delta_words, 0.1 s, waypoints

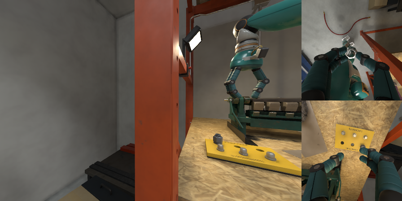R 335 -17 362, 0 100 0, -98 0 21, 38, tips 0 -28 145, 12 27 146, -12 27 147. L -283 -50 78, 10 99 -3, 61 -4 79, 19, tips 0 18 145, 12 -19 147, -12 -16 147. Base. Camera 1105, 0 1 100, 100 0 0

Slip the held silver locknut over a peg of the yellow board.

R down 1 tipaway 0t500499500i500501500m500500500 L right 0 tipaway 0 close 16t500494498i500506499m500502499 B497478495
